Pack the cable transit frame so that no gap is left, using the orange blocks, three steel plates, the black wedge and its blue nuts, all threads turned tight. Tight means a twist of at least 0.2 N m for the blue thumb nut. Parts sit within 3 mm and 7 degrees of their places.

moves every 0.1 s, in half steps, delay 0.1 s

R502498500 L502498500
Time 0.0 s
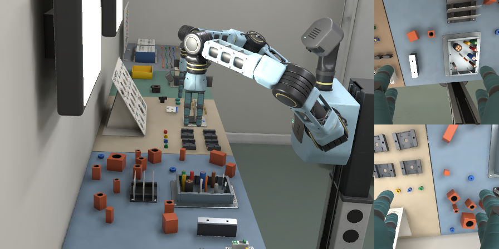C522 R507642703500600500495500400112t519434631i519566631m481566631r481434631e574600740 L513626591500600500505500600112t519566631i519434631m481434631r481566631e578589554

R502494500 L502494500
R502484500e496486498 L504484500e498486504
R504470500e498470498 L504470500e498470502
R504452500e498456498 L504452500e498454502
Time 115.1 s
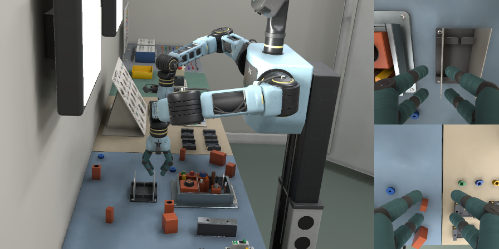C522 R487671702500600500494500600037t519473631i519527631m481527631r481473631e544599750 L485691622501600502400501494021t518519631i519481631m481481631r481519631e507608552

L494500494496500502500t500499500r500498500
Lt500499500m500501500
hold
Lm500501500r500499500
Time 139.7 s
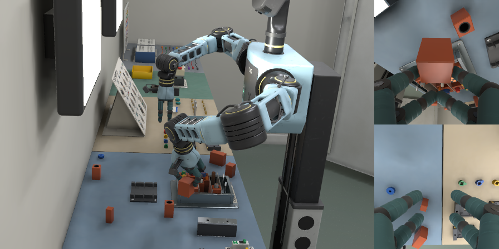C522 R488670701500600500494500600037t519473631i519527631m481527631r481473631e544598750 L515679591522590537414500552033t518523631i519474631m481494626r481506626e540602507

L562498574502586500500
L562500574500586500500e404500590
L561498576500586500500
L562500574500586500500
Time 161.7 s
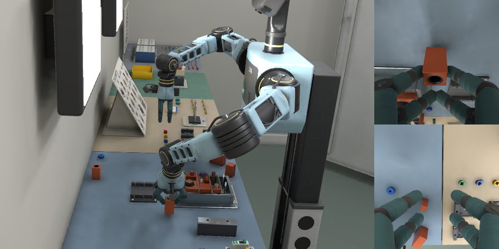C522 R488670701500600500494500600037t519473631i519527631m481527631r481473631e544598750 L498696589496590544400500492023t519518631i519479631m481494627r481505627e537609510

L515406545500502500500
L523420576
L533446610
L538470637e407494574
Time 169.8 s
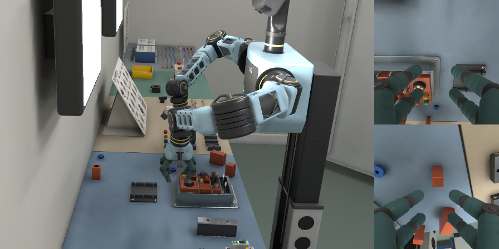C522 R512691691525597493529500596033t519476631i519524631m481524631r481476631e541603749 L502677583500598522400501495038t519527631i519473632m481473631r481526631e538597508

L481476355472500498500
L479476356472500500500
L481478363474500500500
L485480385478500499500
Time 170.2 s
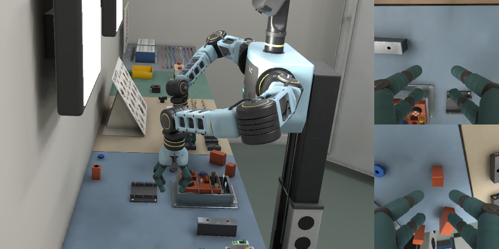C522 R512691691525597493529500596033t519476631i519524631m481524631r481476631e541603749 L499673562500600509400500495038t519527631i519473632m481473631r481526631e548597504

L490486411484500499500
L493490447488500499500
L498496474
hold
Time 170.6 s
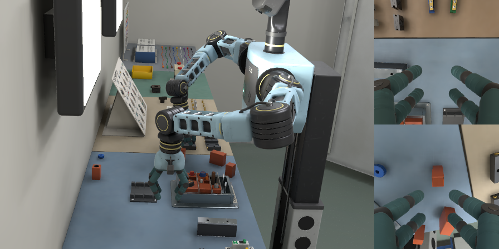C522 R512691691525597493529500596033t519476631i519524631m481524631r481476631e541603749 L497671548500600501400500495038t519527631i519473632m481473631r481526631e555598501

hold
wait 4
L502498502
hold
hold
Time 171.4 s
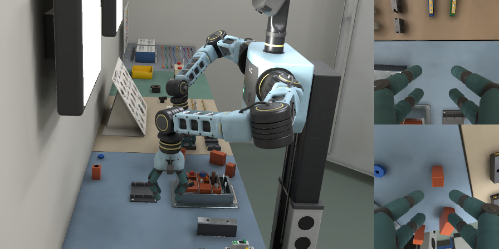C522 R512691691525597493528500596033t519476631i519524631m481524631r481476631e541603749 L497671548500600499400500495038t519527631i519473632m481473631r481526631e555598501

hold
R500514500
R500530500
R500542500
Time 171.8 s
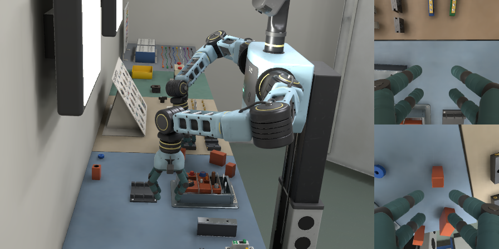C522 R512692691525597493529500596033t519476631i519524631m481524631r481476631e540603749 L497671548500600499400500495038t519527631i519473632m481473631r481526631e555598501

R500544500500498502500
R502542500
R502536500e488516493
R502524500e494516496 Le496492502
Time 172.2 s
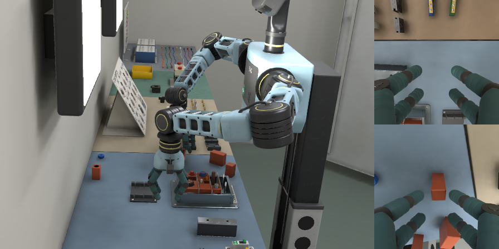C522 R512700691525597493528500596033t519476631i519524631m481524631r481476631e536606747 L497671548500600499400500495038t519527631i519473632m481473631r481526631e555598501

hold
hold
Rt500506500i500493500m500495500r500506500
Rt500512500i500487500m500489500r500512500
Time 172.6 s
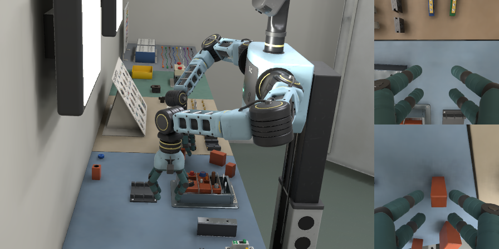C522 R512702691525597493528500596032t519476631i519524631m481524631r481476631e536607747 L497671548500600499400500495038t519527631i519473632m481473631r481526631e555597501

Rt500512500m500489500r500512500
Rt500502499i500496499m500497499r500504499
Rt500506497i500489495m500491497r500509496
Rt500511495i500480490m500484493r500516492
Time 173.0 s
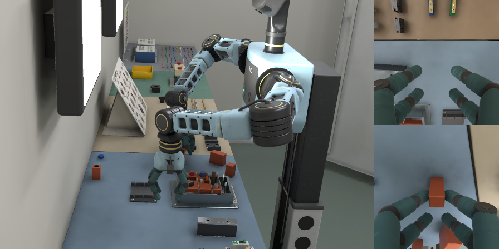C522 R512701691524597493528500596017t519484631i519517632m481515630r481486631e536607747 L497671548500600499400500495038t519527631i519473632m481473631r481526631e555597501

R502496500t500516493i500476488m500479490r500521489
R502478500m500485492r500515492
R502454498t500516494i500476489m500487494r500513494
R504428496
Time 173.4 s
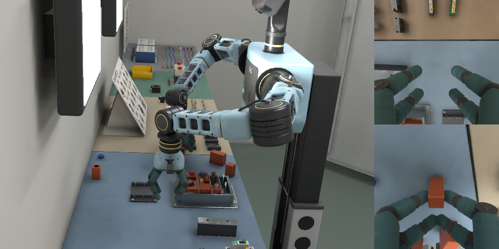C522 R512700691524597493528500596013t519485630i519515631m481506627r481495627e537607747 L497671548500600499400500495038t519527631i519473632m481473631r481526631e555597501

R507412486m500488494
R512410467500496498500
R520418441500492498500 L502500500
R530440410500486498500
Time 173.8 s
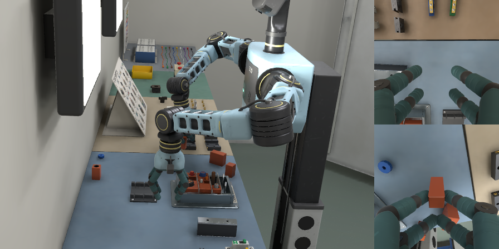C522 R513686687524597493527500596013t519486630i519515631m481506628r481495627e541604749 L497671548500600499400500495038t519527631i519473632m481473631r481526631e555597501

R537464382500482500500e403492448
R544482367500480500500e380496424
R547494361500480500500e374502406
R549496359498482498500e379510386
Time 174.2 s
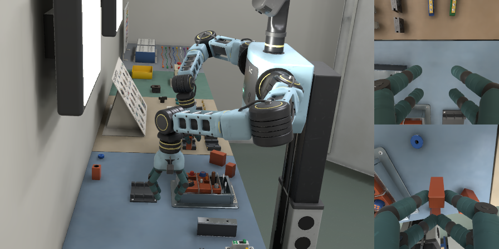C522 R518680668525597497517499599013t519486630i519515631m481506628r481495627e528603742 L497671548500600499400500495038t519527631i519473632m481473631r481526631e555597501

R549500359498482500500e388516371
R551500359498482500500e401518356
R551500359498480500500
R549498359496480500500
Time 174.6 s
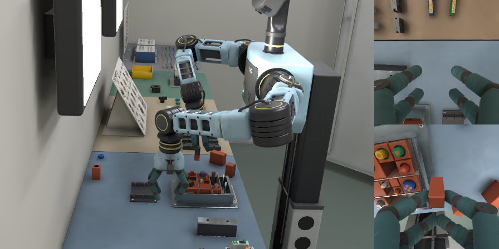C522 R526680645525597500506499600013t519486630i519515631m481506628r481495627e508604721 L497671548500600499400500495038t519527631i519473632m481473631r481526631e555597501

R547500365496482500500
R537506392496486500500
R527512428498492500500
R516510463498496500500
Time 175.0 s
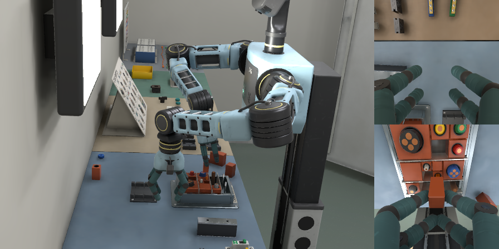C522 R533680624525597502495499600013t519486630i519515631m481506628r481495627e499608696 L497671547500600499400500495038t519527631i519473632m481473631r481526631e555597501

hold
R504502498
hold
hold
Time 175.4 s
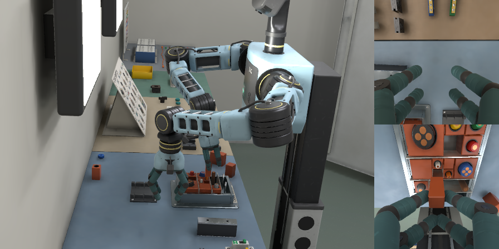C522 R534681621525597502494500600013t519486630i519515631m481506628r481495627e498610691 L497671548500600499400500495038t519527631i519473632m481473631r481526631e555597501

hold
hold
hold
R502500506
